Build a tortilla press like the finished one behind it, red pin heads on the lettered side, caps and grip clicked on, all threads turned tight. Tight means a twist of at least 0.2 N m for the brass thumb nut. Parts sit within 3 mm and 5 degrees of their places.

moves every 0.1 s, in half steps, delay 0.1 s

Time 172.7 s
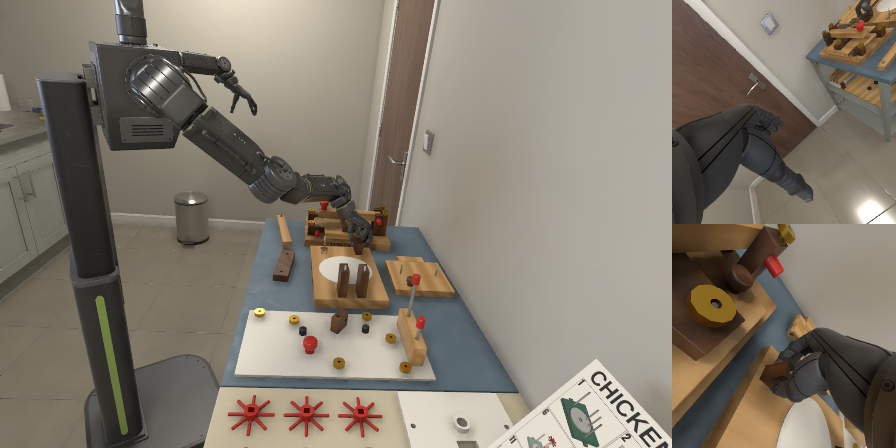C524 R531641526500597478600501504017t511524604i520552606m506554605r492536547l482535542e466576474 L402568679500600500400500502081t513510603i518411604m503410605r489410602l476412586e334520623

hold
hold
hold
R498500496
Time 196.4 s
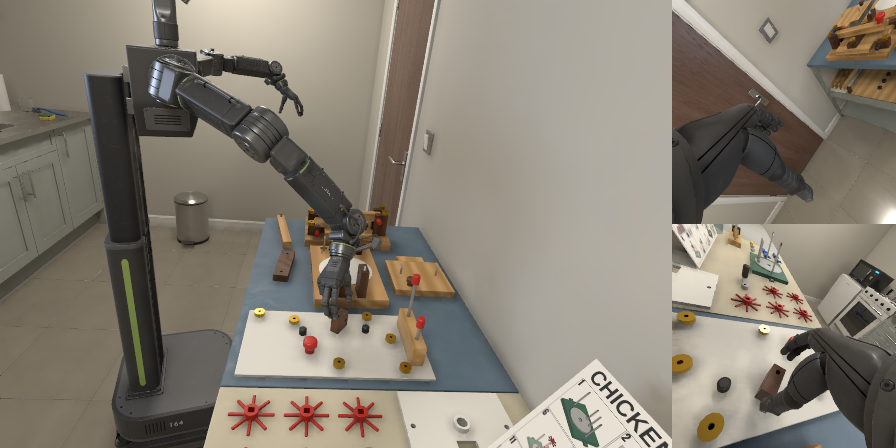C524 R516636432522597487448500414064t513501605i520578605m505577605r492534555l482533550e462544454 L451568708500600500404500528081t513510603i518411604m503410605r489410602l476412586e371520672

R497534497i500495500
R497538500t500504500i500495500m500495500
R498534499t500504500i500495500m500495500
R497526500t500504500i500495500m500495500
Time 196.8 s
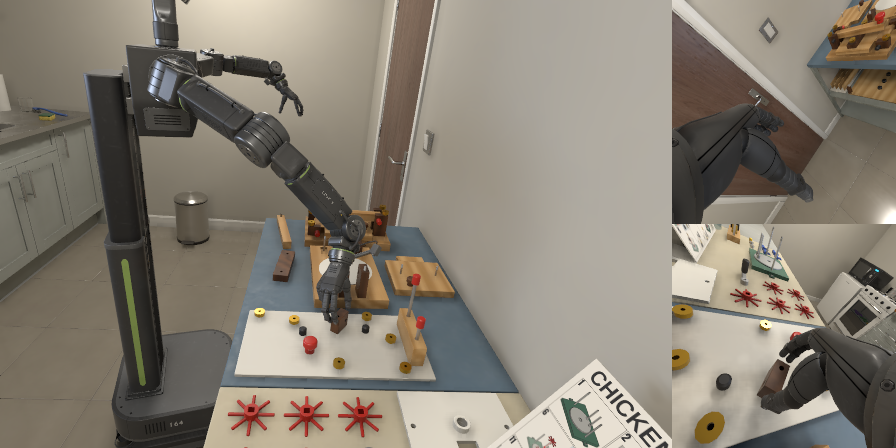C524 R516641432522597487447500415055t513504605i520572605m505572605r492534555l482533550e463548457 L451568708500600500404500528081t513510603i518411604m503410605r489410602l476412586e371520672

R496516499t500504500i500495500m500495500
R497506500t500504500i500495500m500495500
Rt500504500i500495500m500495500
Rt500504500i500495500m500495500
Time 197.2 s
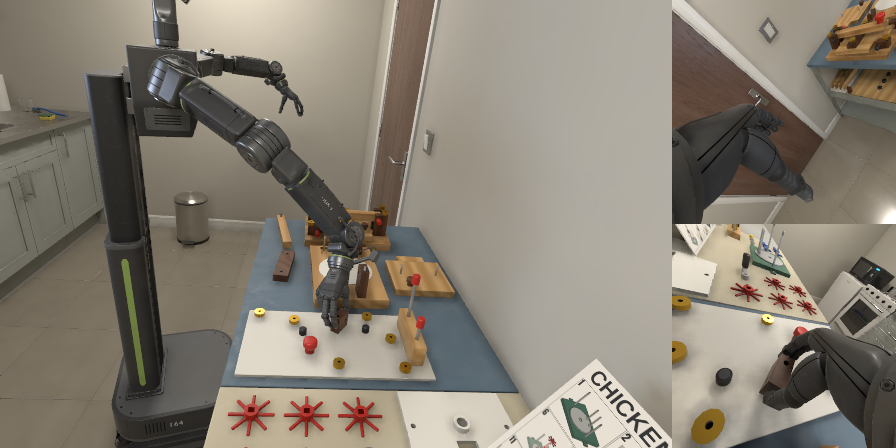C524 R515644432522597487448500415044t513509605i520566605m505566605r492534555l482533550e463551459 L451568708500600500404500528081t513510603i518411604m503410605r489410602l476412586e371520672

Rt500501500i501500500m500499500
Rt500507500i500498500m500498499l500500499
Rt501513498i499496499m500495498r500500498l501500498
Rt501516498i499493499m500493498
Rr500500497l501500498
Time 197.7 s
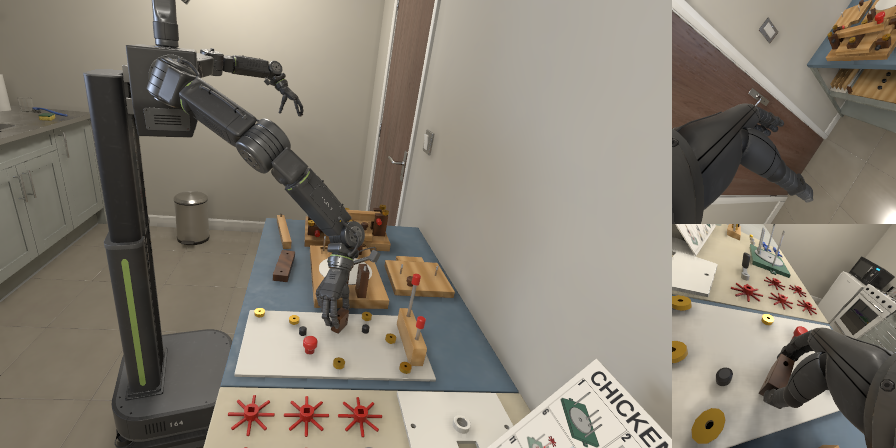C524 R516644432522597487448500415040t513511605i520564605m505564605r492533555l482533549e463551459 L451568708500600500404500528081t513510603i518411604m503410605r489410602l476412586e371520672

Rt501516498i499491499m500491498l501500498
Rr500500498
Rr500500498l500500498
hold
Rr500500498l500500498
R498488499
R498466499r500501498l500501498
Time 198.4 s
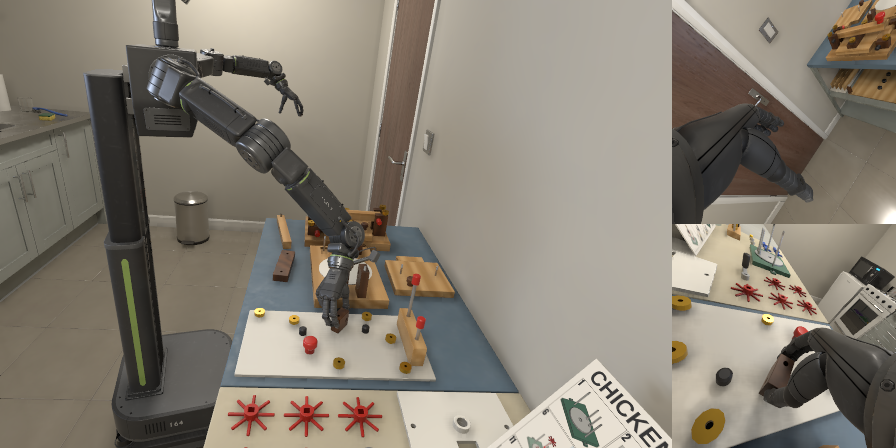C524 R516644432522597486448500415039t513511605i520563606m506563605r492533550l483533545e463551459 L451568708500600500404500528081t513510603i518411604m503410605r489410602l476412586e371520672

R497436497
R498408499
R497390497e486424447
R498380499r499501499l500501499e479422449
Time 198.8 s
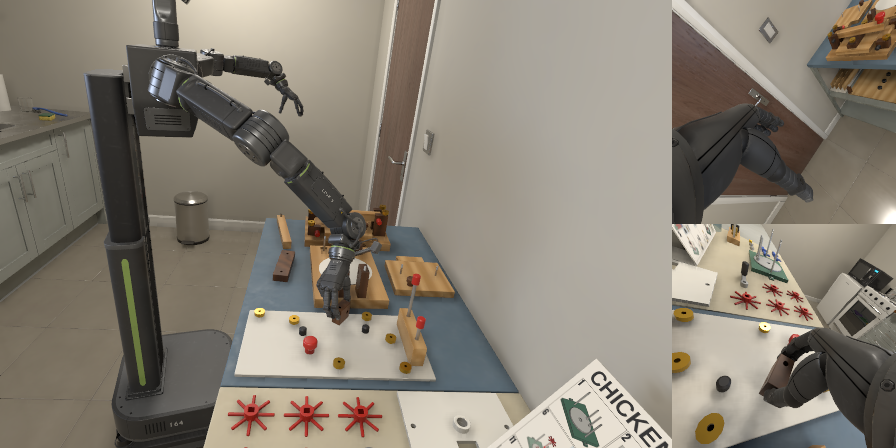C524 R516636432522597486448500415039t513511605i520563606m506563605r492534548l482534544e462545453 L451568708500600500404500528081t513510603i518411604m503410605r489410602l476412586e371520672

R497378500e476424454
R499376502e482422465
R497378500e488410480 Le506500499
R498390499e497412495
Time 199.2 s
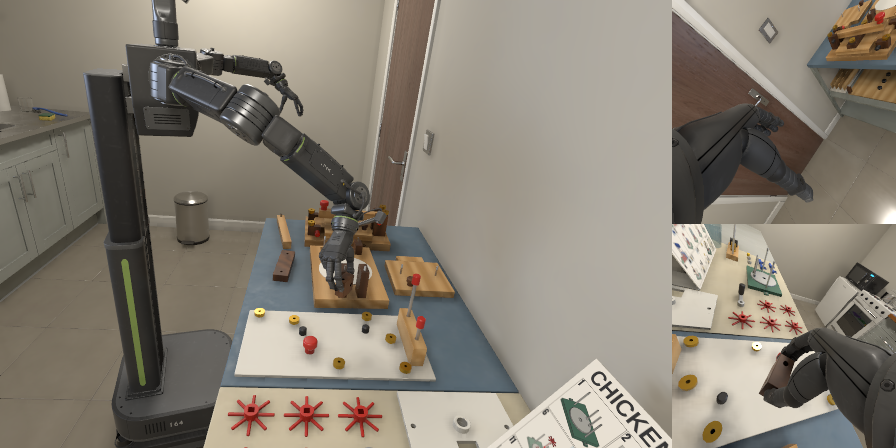C524 R516616432522597487448500415039t513511605i520563606m506563605r491535548l482535543e458532445 L451568708500600500404500528081t513510603i518411604m503410605r489410602l476412586e371520672

R498424496t500516497i500492498r500501499e497436500
R498460496e503468505
hold
hold
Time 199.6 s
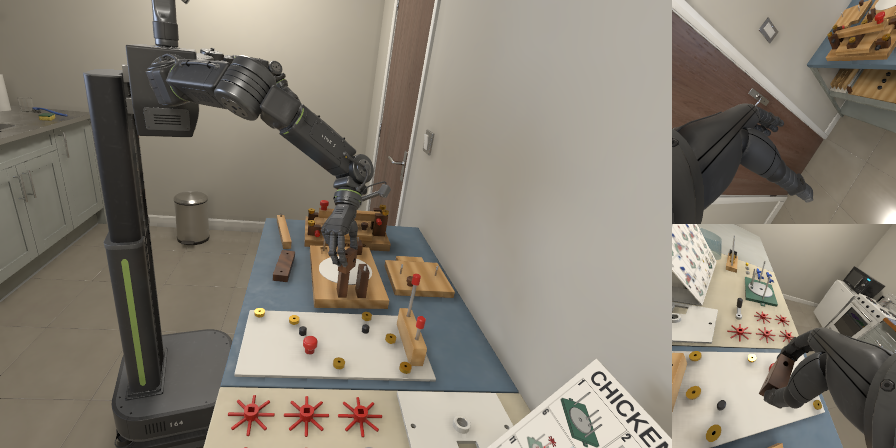C524 R516602432522597487448500415039t512511604i520562605m506563605r492536547l482535543e457520443 L451568708500600500404500528081t513510603i518411604m503410605r489410602l476412586e371520672

hold
hold
B500499499
B500493494
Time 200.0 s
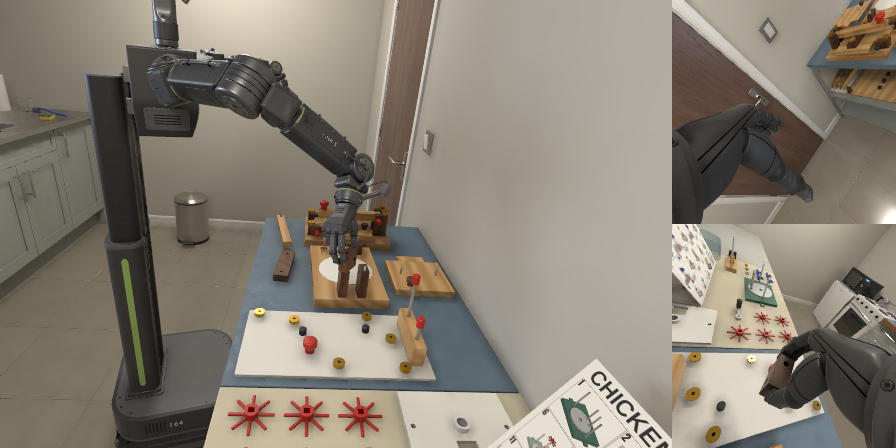C524 R516602432522597486448500415039t512511604i520562605m506563605r492536547l482535543e457520444 L451568708500600500404500528081t513510603i518411604m503410605r489410602l476412586e371520672

Rt502517498m499492498 B500480484
B499466472
B498454462
B497446455
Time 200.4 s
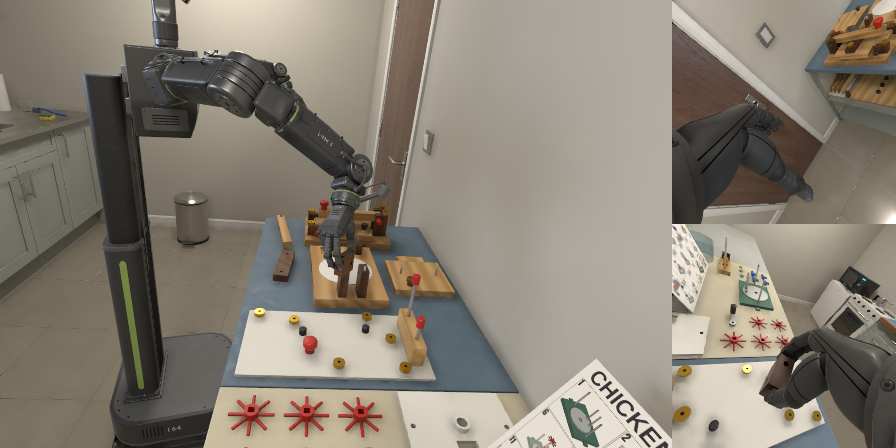C524 R513601421521596485444499417039t513511604i520562605m505563605r492536547l482535543e455520433 L459569700500600499405501532081t513510603i518411604m503410605r489410602l476412586e378520665

R499504489501500498500 B497442452
B497442452
B497447455
B497456462
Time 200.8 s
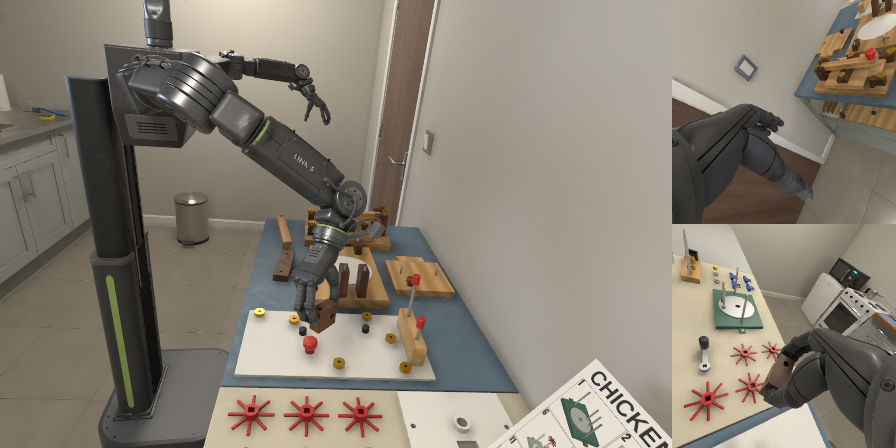C524 R502603377519597483433500425039t513511605i520563605m505563605r492536547l482535543e445520399 L486568660500600500411500545081t513510603i518411604m503410605r489410602l476412586e401520640

B498468472
B499481484
hold
hold
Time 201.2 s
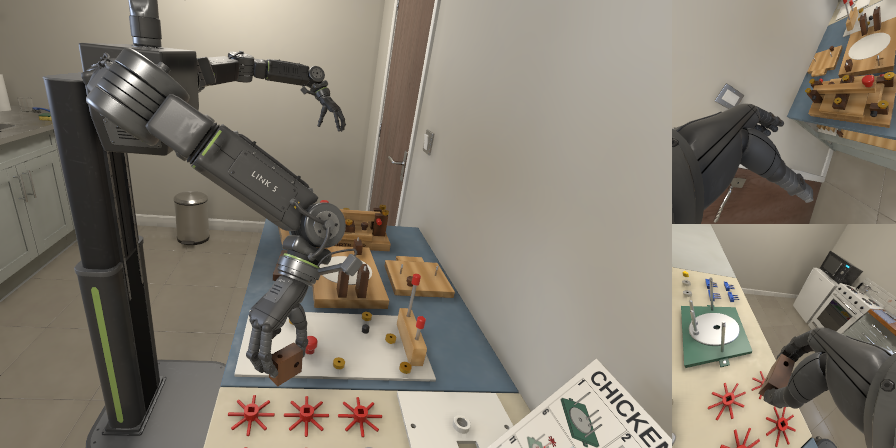C524 R490603352518597482427501431039t513511605i520563605m505563605r492536547l482535543e436520379 L499567635500600500415500552081t513510603i518411604m503410605r489410602l476412586e413520622

hold
hold
hold
hold
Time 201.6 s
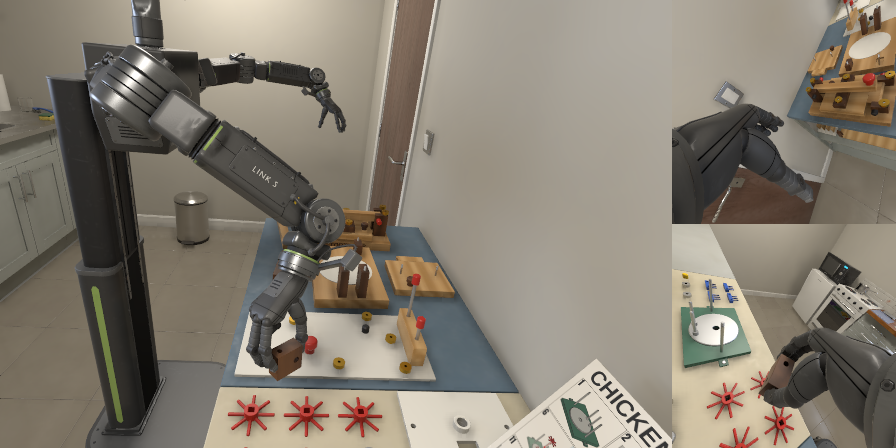C524 R491602354518596481427500431039t513511605i520563605m505563605r492536547l482535543e436520379 L500569638500600500415500552081t513510603i518411604m503410605r489410602l476412586e413520622

hold
hold
hold
hold
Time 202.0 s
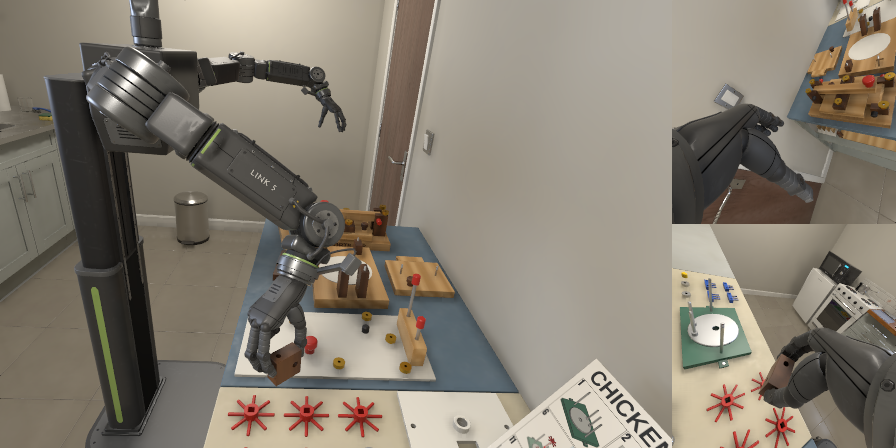C524 R490602352518597481427500432039t513511605i520563605m505563605r492536547l482535543e436520379 L500568636500600500415500552081t513510603i518411604m503410605r489410602l476412586e413520622

R497504500 L497504500
R497516497e503518503 L497514497e504516498
R497532497e503534503 L497530497e504532498
R498546499e502550501 L497546497e504550498
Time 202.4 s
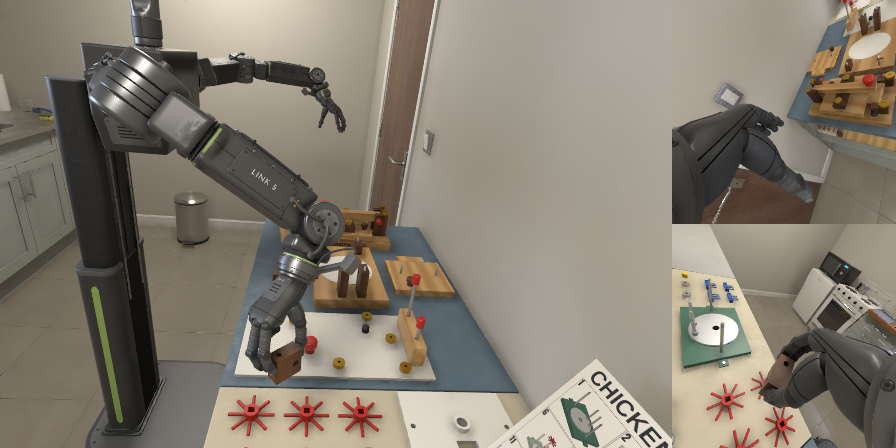C524 R491603353518597481427500431039t513511605i520563605m505563605r492536547l482535543e437520379 L500569636500600500415500552081t513510603i518411604m503410605r489410602l476412586e413520622

R499558502e503560503 L497560500e504560498
R497570500e507568504 L497570500e504566498
R497572500e507568504 L497570500e504566498
R497568500e506566502 L498568499e504564498
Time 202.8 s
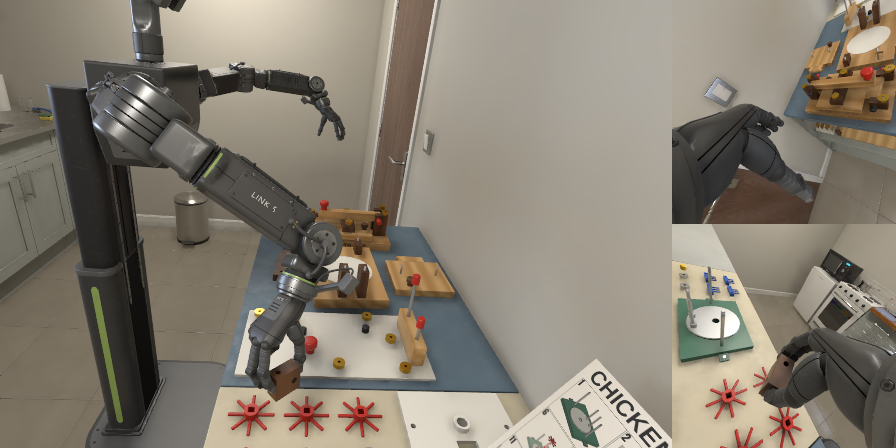C524 R491612353518597481427500432039t513511605i520563605m505563605r492536547l482535543e437529379 L500578636500600500415500552081t513510603i518411604m503410605r489410602l476412586e413529622

R497558500e503558503 L498558499e504558498
R497556500e503558503 L496556499e504558498
R497558500e503558503 L496558499e504558498
R497556500e502560501 L496556499e504560498
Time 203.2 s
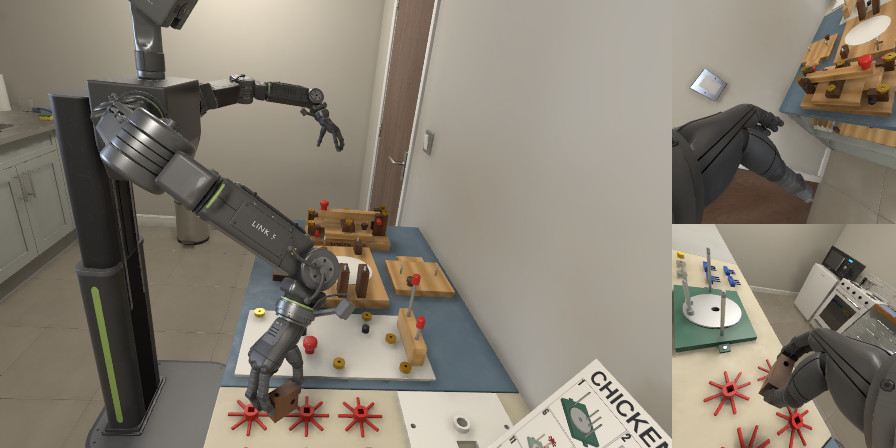C524 R490623353518597481427500432039t513511605i520563605m505563605r492536547l482535543e437539380 L500589636500600500415500552081t513510603i518411604m503410605r489410602l476412586e413539622

R498558499e503562503 L498558499e504560498
R498558499e502560501 L498556499e504560498
R498560499e503562503 L498560499e504560498
R497556500e502560501 L497556500e504560498
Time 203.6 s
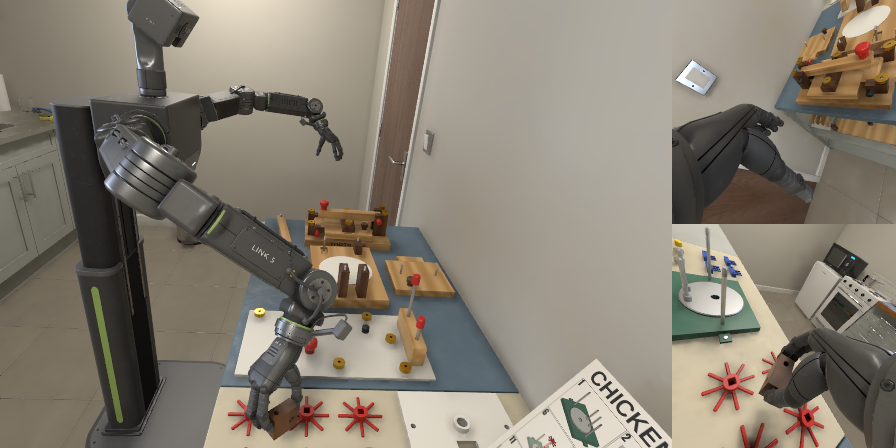C524 R491633353518597481427500431039t513511605i520563605m505563605r492536547l482535543e437549380 L500599636500600500415500552081t513510603i518411604m503410605r489410602l476412586e413549622

R497546500e498556499 L497546500e504556498
R497530500e498540499 L497530500e501544498
Le504520498
hold
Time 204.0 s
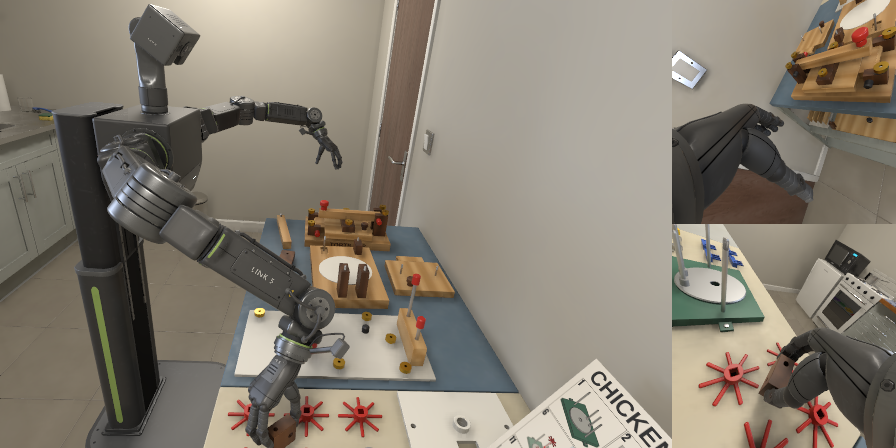C524 R490641353518597481427500431039t513511605i520563605m505563605r492536547l482535543e436559379 L500607636500600500415500552081t513510603i518411604m503410605r489410602l476412586e413559622

hold
hold
hold
R498498499
hold
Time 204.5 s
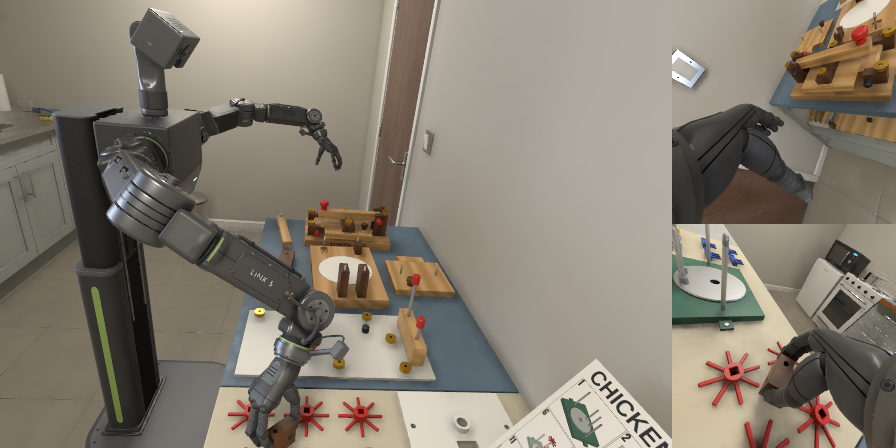C524 R491641353518597481427500431039t513511605i520563605m505563605r492536547l482535543e436559379 L500608636500600500415500552081t513510603i518411604m503410605r489410602l476412586e413559622

hold
R502498501500498500500
R510496513500492500500
R527492533500478500500
R547488562500462500500
R569482595500440500500e529478524
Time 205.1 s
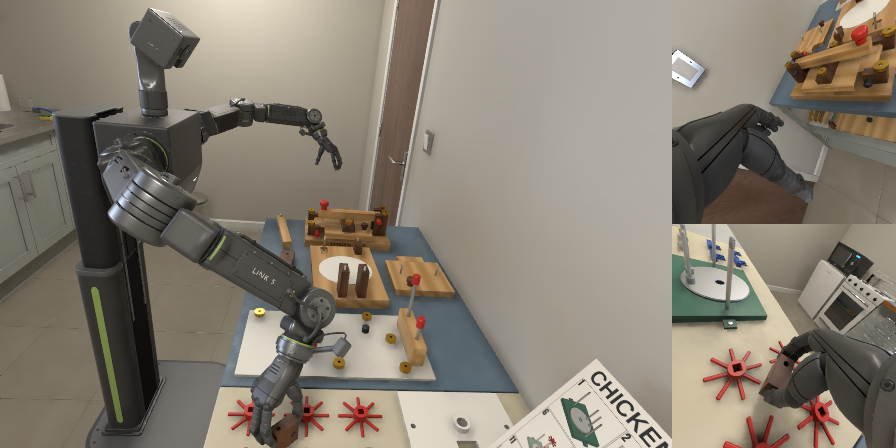C524 R492641355519597482430500429039t513511605i520563605m505563605r492536547l482535543e437559380 L500608636500600500415500552081t513510603i518411604m503410605r489410602l476412586e413559622

R584474634501418498500e536466532
R597464672501394498500e542460540
R602452720501364498500e539448544
R599440762500334500500e534448543
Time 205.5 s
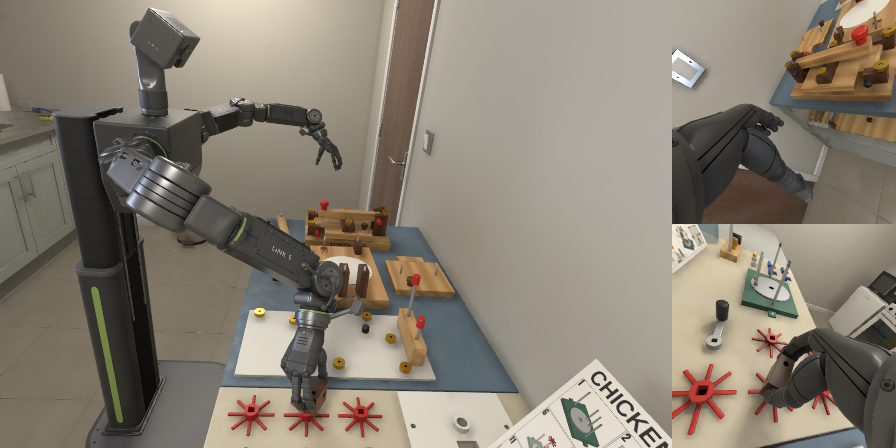C524 R506637374525597491465500406039t513511605i520563605m505563605r492536547l482535543e442554384 L500608636500600500415500552081t513510603i518411604m503410605r489410602l476412586e413559622

R579434779502318501500
R554432769502320501500
R528436740503332500500e509482515
R511440708501348498500e508492512
